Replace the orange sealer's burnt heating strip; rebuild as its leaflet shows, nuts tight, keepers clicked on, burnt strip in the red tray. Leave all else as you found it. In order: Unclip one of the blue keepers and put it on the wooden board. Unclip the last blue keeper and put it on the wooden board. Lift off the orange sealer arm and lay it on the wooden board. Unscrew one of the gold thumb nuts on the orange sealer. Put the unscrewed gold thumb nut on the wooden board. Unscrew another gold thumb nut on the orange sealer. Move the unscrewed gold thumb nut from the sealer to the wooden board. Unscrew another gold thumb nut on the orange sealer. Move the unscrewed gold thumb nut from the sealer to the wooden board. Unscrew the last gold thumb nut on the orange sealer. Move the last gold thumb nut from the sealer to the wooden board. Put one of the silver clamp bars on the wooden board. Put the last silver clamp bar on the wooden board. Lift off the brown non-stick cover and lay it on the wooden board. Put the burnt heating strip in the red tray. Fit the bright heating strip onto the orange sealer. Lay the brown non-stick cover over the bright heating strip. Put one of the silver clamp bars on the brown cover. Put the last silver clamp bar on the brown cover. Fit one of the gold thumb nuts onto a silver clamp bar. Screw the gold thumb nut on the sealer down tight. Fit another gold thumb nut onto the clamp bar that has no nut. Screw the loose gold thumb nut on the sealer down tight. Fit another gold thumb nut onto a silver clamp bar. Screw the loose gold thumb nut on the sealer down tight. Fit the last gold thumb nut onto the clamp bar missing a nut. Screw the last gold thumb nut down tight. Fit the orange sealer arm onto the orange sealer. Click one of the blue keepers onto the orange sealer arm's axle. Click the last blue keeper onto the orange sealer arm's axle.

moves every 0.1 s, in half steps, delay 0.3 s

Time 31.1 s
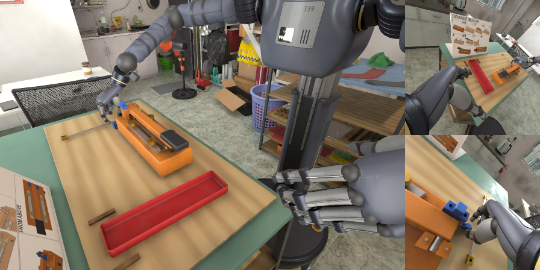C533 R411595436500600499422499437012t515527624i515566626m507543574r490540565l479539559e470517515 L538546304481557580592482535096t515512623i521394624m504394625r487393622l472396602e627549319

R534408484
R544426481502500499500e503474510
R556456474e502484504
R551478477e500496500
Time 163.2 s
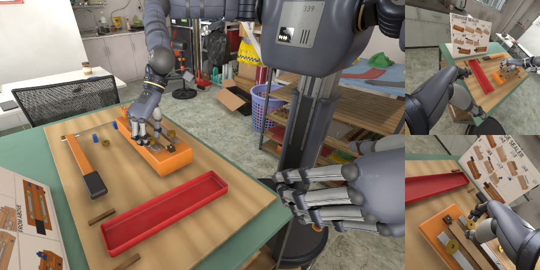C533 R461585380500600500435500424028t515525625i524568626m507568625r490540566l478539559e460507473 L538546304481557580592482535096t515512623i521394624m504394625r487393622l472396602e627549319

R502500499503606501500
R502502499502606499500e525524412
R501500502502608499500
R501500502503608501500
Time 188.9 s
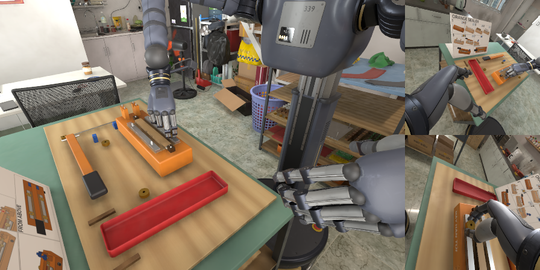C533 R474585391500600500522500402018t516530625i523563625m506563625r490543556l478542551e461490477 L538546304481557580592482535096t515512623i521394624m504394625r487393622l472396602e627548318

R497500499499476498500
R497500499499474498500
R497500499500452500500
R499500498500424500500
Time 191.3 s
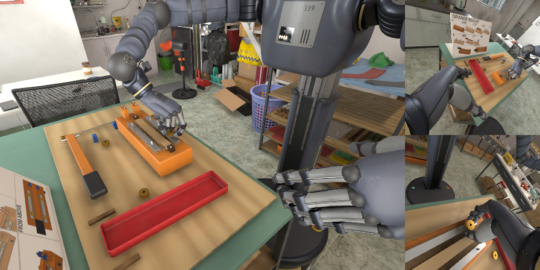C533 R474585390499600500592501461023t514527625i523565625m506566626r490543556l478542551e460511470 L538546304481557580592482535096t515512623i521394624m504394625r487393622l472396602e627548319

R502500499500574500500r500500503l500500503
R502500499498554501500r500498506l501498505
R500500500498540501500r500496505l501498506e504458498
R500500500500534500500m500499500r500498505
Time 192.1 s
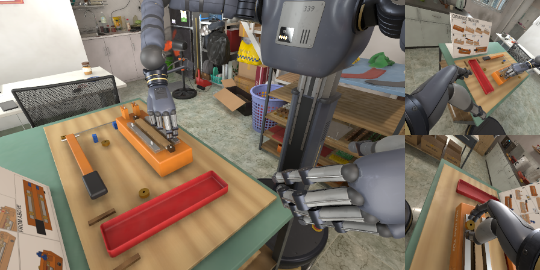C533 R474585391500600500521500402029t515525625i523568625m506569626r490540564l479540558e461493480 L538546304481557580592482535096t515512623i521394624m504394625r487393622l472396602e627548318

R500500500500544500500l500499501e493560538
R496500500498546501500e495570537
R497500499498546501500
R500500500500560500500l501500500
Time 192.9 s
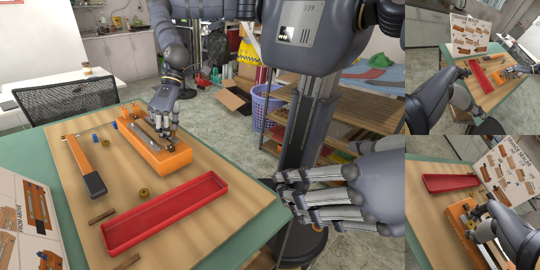C533 R474585391501600500446500416028t515525625i523568625m506568626r490540566l479539560e460509483 L538546304481557580592482535096t515512623i521394624m504394625r487393622l472396602e627548318

R502500499502606499500e511528403
R502500499503606501500
R502500499503606501500e522514406
R503502501504606498500e523476408
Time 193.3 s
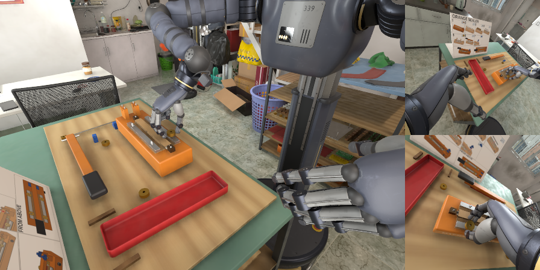C533 R474585391501600499402501480028t515525625i523568625m506568626r490540566l479539560e461516465 L538546304481557580592482535096t515512623i521394624m504394625r487393622l472396602e627548318

R503500501504606498500e524454414
R503500501503590501500e524454430
R500498500503562501500e515464460
R500496500502534499500e510480476
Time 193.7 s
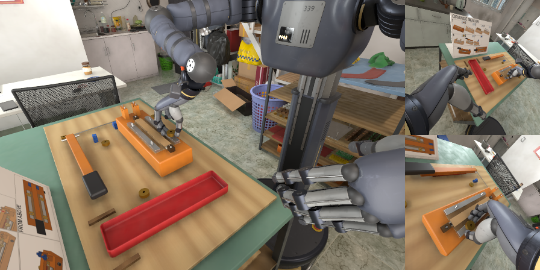C533 R474585391500600499418501558028t515525625i523568625m506568626r490540566l479539560e465514446 L538546304481557580592482535096t515512623i521394624m504394625r487393622l472396602e627548318

R500498500501514497500
hold
R501502502
hold
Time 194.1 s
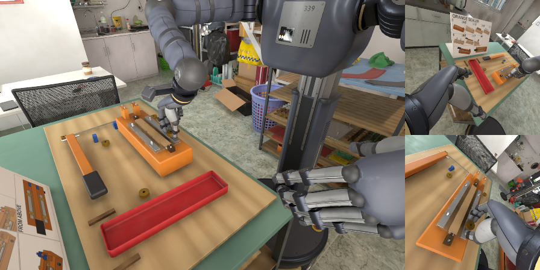C533 R474585390500600500440500580028t515525625i523568625m506568626r490540566l479539560e468509440 L538546304481557580592482535096t515512623i521394624m504394625r487393622l472396602e627547319

Rt500506500i500495500m500495500
Re502486495
R500500500500498500500t500506500i500495500m500494500
R500498500500496500500t500501500i500499500m500494500e503484496 Le500502500
R500500500500486500500t500506498i500497499m500497499e500482500
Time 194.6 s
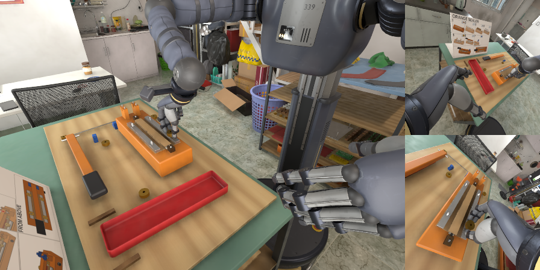C533 R474585391501600500440500580021t515528625i524565626m506565626r490540566l479539560e468508440 L538546304481557580592482535096t515512623i521394624m504394625r487393622l472396602e627548318

R500500500500472500500t501512496i499495498m500496497r500501498l500500498
R500500500500448500500t500510497i499496499m500497497r500500497
R498500501498420501500t500510497m500496498r500500497l501500497
R498500501498402501500t500510497i500495499m500495498r500500497
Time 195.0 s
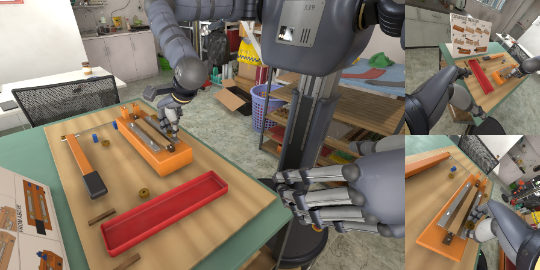C533 R474585391501600500431500572019t516529625i524564625m506564626r490540565l479539559e468505440 L538546304481557580592482535096t515512623i521394624m504394625r487393622l472396602e627547319

R498498501500396500500t501511497r500500497l501501497
R498498501500394500500t501513497m500494498r500500497e481470570
R499500498500394500500t500514496i499495498r500500497l500500498
R500500500499394498500t500515496r500501497l500500498e481494599
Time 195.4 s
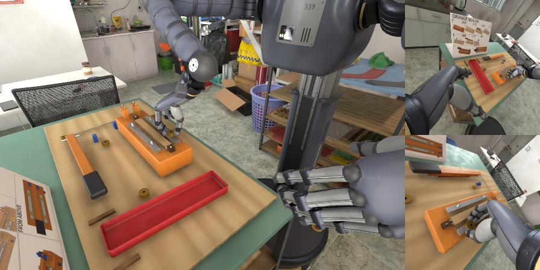C533 R474585391500600500401500511019t515529624i524563625m506564625r490540561l479540556e464500450 L538546304481557580592482535096t515512623i521394624m504394625r487393622l472396602e627548319

R500498500499396498500l500500498e485508606
R498500501497396499500t501514496i499495499r500501498l500501498
R500500500497394499500e502472567
R500500500500414500500
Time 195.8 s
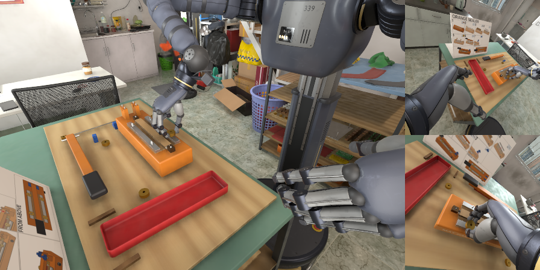C533 R474585391500600501424501435018t515530624i524563625m506564625r490541558l479540553e460497470 L538546304481557580592482535096t515512623i521394624m504394625r487393622l472396602e627548318

R499500498500448500500i499493498m500493497r499501499l500501499
R499500498499472498500
R499500498499480498500
R500498500500480500500
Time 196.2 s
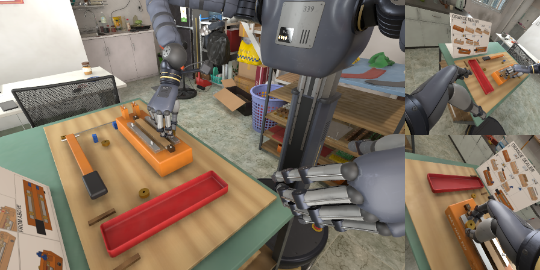C533 R474585391499600501476500403018t516530624i524563625m506564625r490541557l478541552e461491478 L538546304481557580592482535096t515512623i521394624m504394625r487393622l472396602e627548318

R500500500500480500500
R499500498500480500500e508472477
R500498500500478500500e507478483
R500500500500478500500e503488489
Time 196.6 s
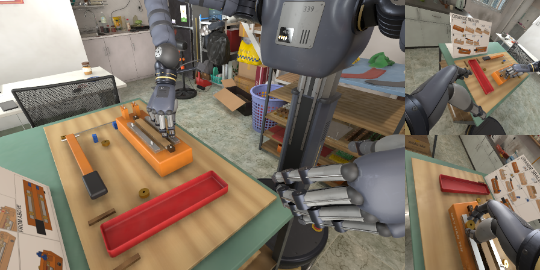C533 R474585391500600500492500400018t516530624i524563625m506563625r490542556l478542551e463486475 L538546304481557580592482535096t515512623i521394624m504394625r487393622l472396602e627548318

R500500500500480500500e502494492
R499500498500480500500
R499500498500476500500e490530524
R502498499500474500500
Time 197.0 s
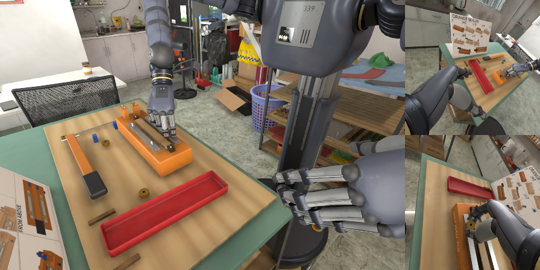C533 R474585391500600500508500400018t516530624i524563625m506563625r490542556l478542551e464482472 L538546304481557580592482535096t515512623i521394624m504394625r487393622l472396602e627548318

R500500500500472500500
R500500500500472500500
R500498500500474500500 L502500499
R500500500500474500500
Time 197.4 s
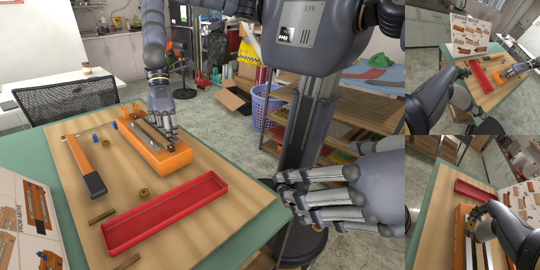C533 R474585391500600500527500404018t516530624i524563625m506563625r490542556l478542551e461492479 L538546304481557580592482535096t515512623i521394624m504394625r487393622l472396602e627548318

R500500500499474498500
R500500500499464498500
R500500500500436500500e497536474
R500500500500412500500
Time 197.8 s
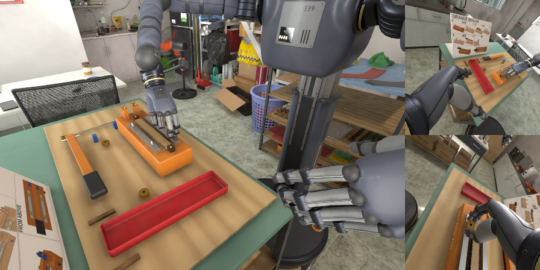C533 R474585391500600500546500411018t516530624i524563625m506563625r490542556l478542551e460501481 L538546304481557580592482535096t515512623i521394624m504394625r487393622l472396602e627548318

R502500499500400500500e502530428
R502500499500394500500
R502500499500394500500
R501500502500404500500e517504414
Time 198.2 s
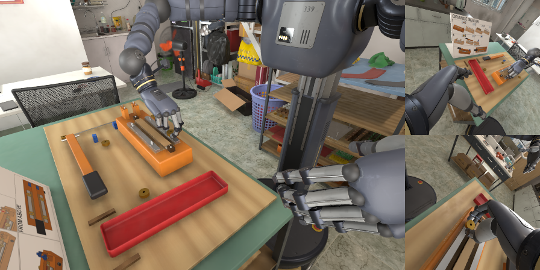C533 R474585391500600500588500453018t516530624i524563625m506563625r490542556l478542551e460509472 L538546304481557580592482535096t515512623i521394624m504394625r487393622l472396602e627548318

R501500502500442500500
Rt499513496i498494498m500494498r500501500
R501498502
hold
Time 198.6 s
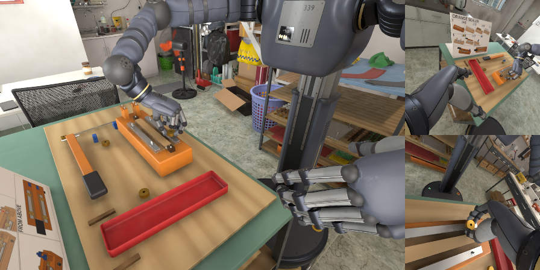C533 R474585390501600500599499516018t516530624i524563625m506563625r490542556l478542551e462511455 L538546304481557580592482535096t515512623i521394624m504394625r487393622l472396602e627548318

Rt499510498i499496499m500496499
R500500500501504502500t500503500i500499500m500499500
R500500500501516502500t501499500i500501500m500501500
R500500500501552502500t501498500i500502500m500502500
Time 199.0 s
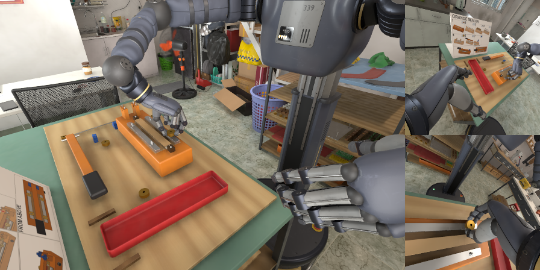C533 R474585391501600500599499517018t515530624i523563625m506563625r490543556l478542551e463511455 L538546304481557580592482535096t515512623i521394624m504394625r487393622l472396602e627548318

R500500500500588500500t501497500i500503500m500503500e485492581
R499500503500604500500i500503500m500503500
R499500503498606501500t500498500i500502500e491478593
R501500502498600501500m500501500r500499502l500499501
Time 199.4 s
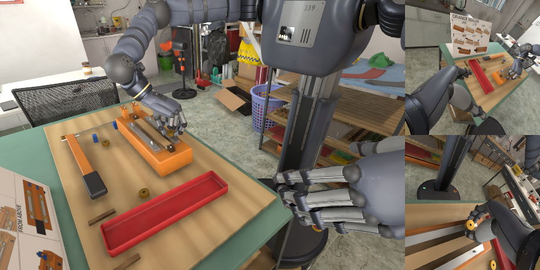C533 R474585390500600501598500479024t516527625i524566625m506566626r490543556l478542551e461510464 L538546304481557580592482535096t515512623i521394624m504394625r487393622l472396602e627548318

R500498500500592500500m500501500r500500504l500499503e502454554
R502498499497568499500r500499503l501497504
R502498499497540499500i500501500r500498506l501499505
R501500502500526500500
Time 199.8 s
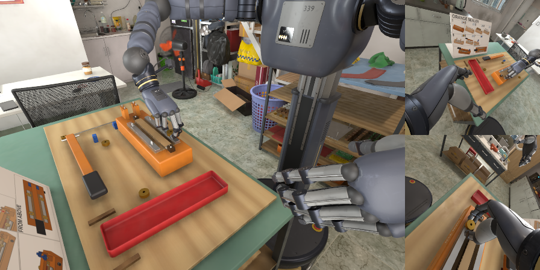C533 R474585391500600501557501418027t516525625i524568625m506568626r490542558l478541552e460503480 L538546304481557580592482535096t515512623i521394624m504394625r487393622l472396602e627548318

R498500501500522500500r500499505l500500503
R500500500500522500500r500500502
R502500499500522500500r500500502l500500502e506456481
R502500499500520500500
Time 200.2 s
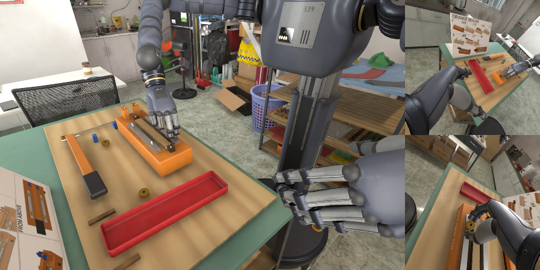C533 R474585391500600500534500406028t516525625i524569625m506568625r490540564l478539558e460497481 L538546304481557580592482535096t515512623i521394624m504394625r487393622l472396602e627548318

R500500500501520502500
R498500501501522502500e512448468
R501498502500524500500e508474485
R504500503501528497500
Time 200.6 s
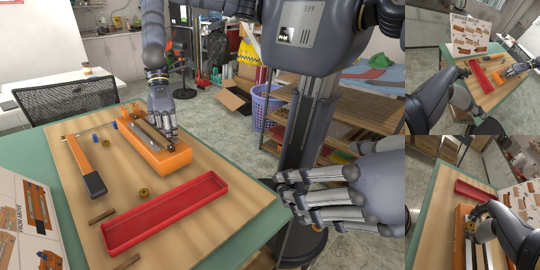C533 R474585391500600500519500402028t516525625i524569625m506568625r490540566l478539559e462487475 L538546304481557580592482535096t515512623i521394624m504394625r487393622l472396602e627548318

R501502502500534500500
R496500500498538501500
R496498500500538500500
R499498498500538500500
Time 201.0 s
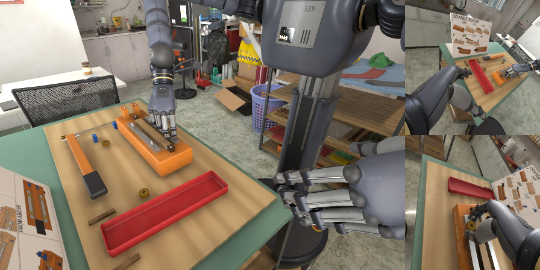C533 R475585391500600501497501400028t516525625i524569625m506568625r490540566l478539559e461490478 L538546304481557580592482535096t515512623i521394624m504394625r487393622l472396602e627548318

R501500497501548502500e496534497
R500502500501574502500
R500500500500596500500e497540452
R500500500500606500500
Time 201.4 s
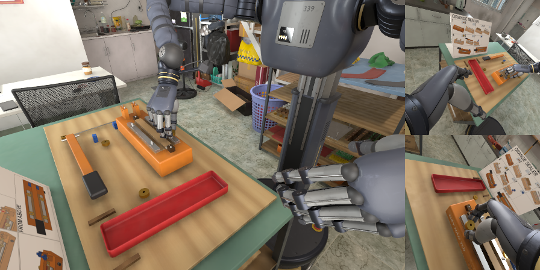C533 R474585391500600501466501406028t516525625i524569625m506568626r490540566l478539559e460500482 L538546304481557580592482535096t515512623i521394624m504394625r487393622l472396602e627548318

R502500499500608500500e504524407
R504500498501606502500
R502500499503606501500e517518402
R503502501502606499500
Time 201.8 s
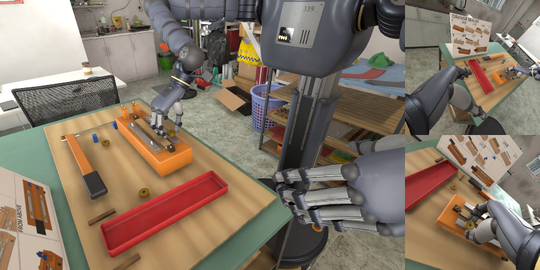C533 R474585391501600499410501457028t516525625i524569625m506568626r490540566l478539559e460507468 L538546304481557580592482535096t515512623i521394624m504394625r487393622l472396602e627548318

R503502501502606499500e524530423
R503504501504606498500e524506430
R502500499504594498500e523480438
R502498499503568501500e517470456
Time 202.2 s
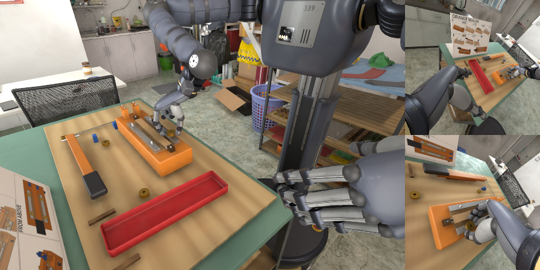C533 R474585391500600499407501536028t516525625i524569625m506568626r490540566l478539559e464513450 L538546304481557580592482535096t515512623i521394624m504394625r487393622l472396602e627548318

R502496499500540500500e510476476
R501498502502518499500
R499500503502504499500
hold
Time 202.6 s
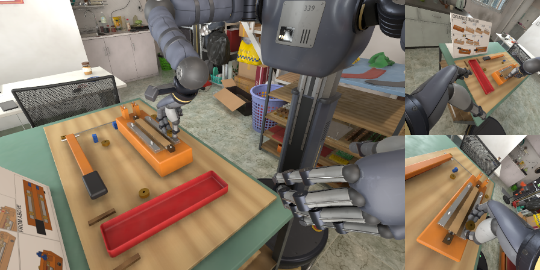C533 R474585390500600500438500579028t516525625i524569625m506568626r490540566l478539559e468509441 L538546304481557580592482535096t515512623i521394624m504394625r487393622l472396602e627548318

hold
hold
Rt499504500i500498500m501497500e501490497
Rt499506500i500495500m501495500
R499498498500496500500t500506500i500495500m500495500e503484496 Le500500500
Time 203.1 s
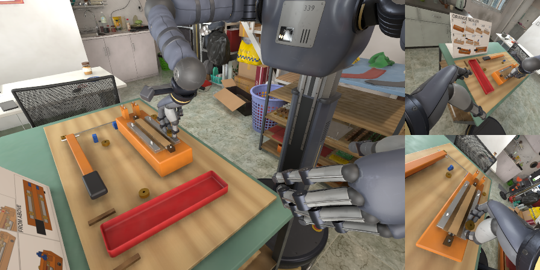C533 R474585391500600500440500580028t516525625i524569625m506568625r490540566l478539559e468509440 L538546304481557580592482535096t515512623i521394624m504394625r487393622l472396602e627548318

R500500500500492500500t500501500i500495500m500494500e503480494
R500500500500480500500t500500499i500495500m500499500e499482503
R500500500500464500500t500507498i500498499m500498498r500500499
R500500500497434499500t501513497i499496499m500496498r500500497l501500498
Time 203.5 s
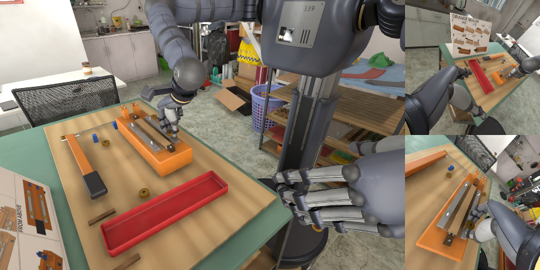C533 R474585391500600500438500579021t515528625i524565626m506564626r490540566l478539559e468505439 L538546304481557580592482535096t515512623i521394624m504394625r487393622l472396602e627548318

R500500500499408498500t501515496i499495498m500495498
R498498501500398500500t501512497r500500497l501500497
R498500501498394501500t501512497r500500497
R497500499498394501500t501514496i499494498m499494498r500500497l501500498e481470574
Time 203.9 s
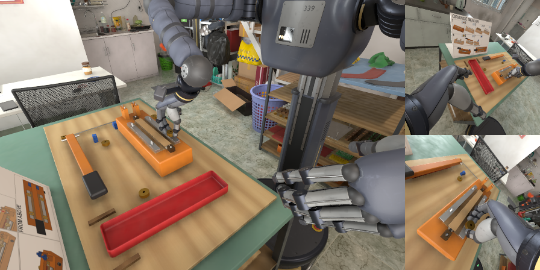C533 R474585391501600500413501549019t515529625i524564626m506563625r490540564l479539558e466501445 L538546304481557580592482535096t515512623i521394624m504394625r487393622l472396602e627548318

R499498498500396500500r500500497l500500498
R500500500500396500500r500500497l500500498e480508606
R498500501499394498500l500500498
R498500501499394498500r500501498l500501498
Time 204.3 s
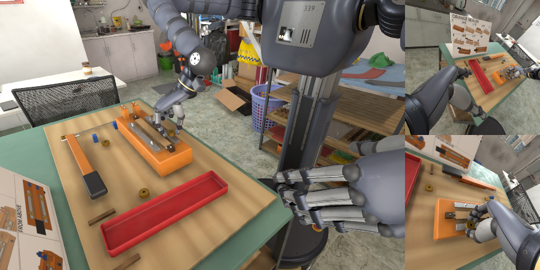C533 R474585391500600500405500470018t515529625i524564625m506563625r490540561l479540555e462495460 L538546304481557580592482535096t515512623i521394624m504394625r487393622l472396602e627548318

R500500500497400499500e505462547
R499500498497430499500
R499500498500464500500t499513496i499493498r500501499l500501498
R499498498500478500500t499512497i499494498m501496498
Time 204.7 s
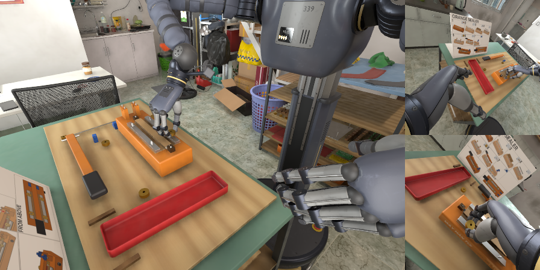C533 R474585391500600501456501410018t516530624i524564625m505563625r490540558l478540553e461493478 L538546304481557580592482535096t515512623i521394624m504394625r487393622l472396602e627548318

R499500498499480498500t499510497r500501499
R500500500500480500500t499510498i499495499r499501499
R500498500500478500500m500497499
R500500500502478499500m500496499r500501499e508472477
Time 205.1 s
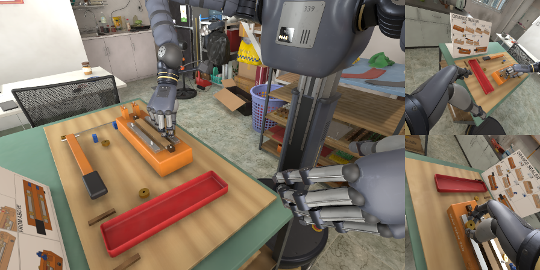C533 R474585391500600500484500401018t515529624i524564625m506563625r490541557l478541551e462487476 L538546304481557580592482535096t515512623i521394624m504394625r487393622l472396602e627548318

R500500500500480500500e503488489
R500500500500480500500e501498497
R500500500500478500500e498506501
R499500498500476500500
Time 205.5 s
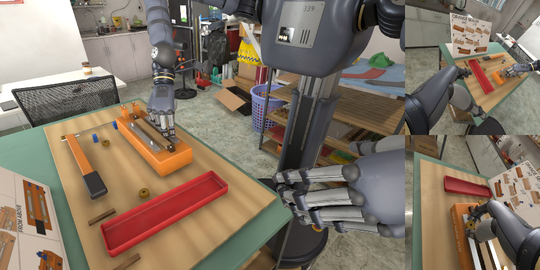C533 R474585391500600501501501400019t515529625i524564625m506563625r490542556l478541551e464482472 L538546304481557580592482535096t515512623i521394624m504394625r487393622l472396602e627548318

R499500498500474500500e486550533
R500500500500472500500t500512497
R500500500500472500500t500513496i499495498m500496498
R500500500500474500500t500511497e492560532
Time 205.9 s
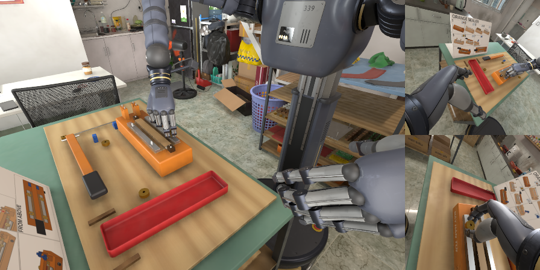C533 R474585391500600501518501402019t515529625i524564625m506563625r490542556l478541551e462488476 L538546304481557580592482535096t515512623i521394624m504394625r487393622l472396602e627548318

R500500500498474501500
R500500500497474499500i499495499
R500500500499466498500m500496499e497548504
R500500500500438500500e498572488 Le500500500
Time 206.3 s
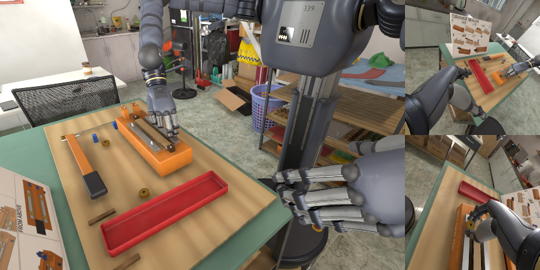C533 R474585391500600501537501407019t515529625i524564625m506563625r490542556l478541551e460500482 L538546304481557580592482535096t515512623i521394624m504394625r487393622l472396602e627548318

R500500500500412500500
R500500500500400500500
R502500499500394500500t500512497i499493498m500495498
R502500499500392500500t500513497m500494498e511508399
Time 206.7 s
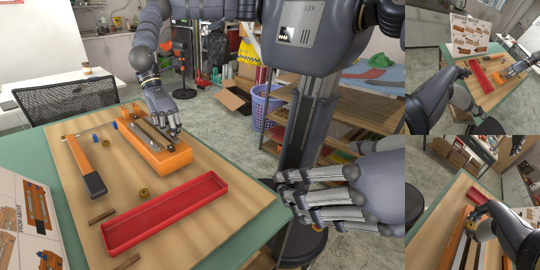C533 R474585391500600500570500428019t515530625i524564625m507563626r490542556l478541551e460513478 L538546304481557580592482535096t515512623i521394624m504394625r487393622l472396602e627548318

R500500500500400500500t500514496i499492498m500494497
R500500500501440502500
R501500502501480502500
R501500502501496502500
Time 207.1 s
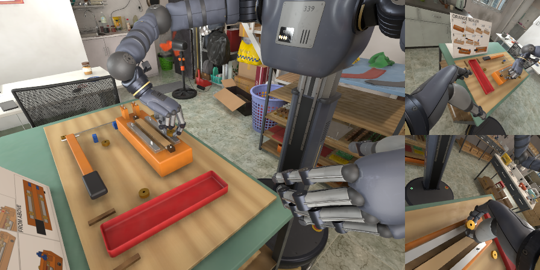C533 R474585391501600499600499500018t515530625i524564625m507563625r490542556l478541551e462516459 L538546304481557580592482535096t515512623i521394624m504394625r487393622l472396602e627548318

Rt500512497i498494498m499495499
Rt500507498i499496499m500497499
R500500500501504502500t500503500i500499500m500499500
R500500500500514500500t500499500i501501500m501501500
